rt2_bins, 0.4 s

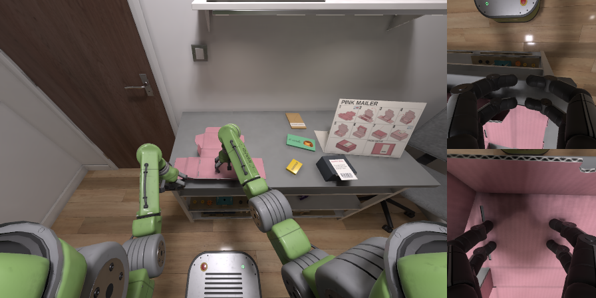R 537 -23 17, 1 1 -100, -5 100 1, 82, tips 18 -49 147, 18 49 147, -18 48 147, -18 -49 146. L 435 222 16, 0 -18 -98, 1 98 -18, 10, tips 18 13 131, 18 -13 131, -18 -13 130, -18 13 130. Base. Head 0 50. Camera 104 0 687, 64 0 -76, 0 -100 0

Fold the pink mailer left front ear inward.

0 128 128 128 128 128 128 86 128 128 128 128 128 128 128 129 128 128 129 128 163 103 127 97 129 128 233 128 128 128 128 128 128 128 128 128 128 128 128 128 128 128 128 128
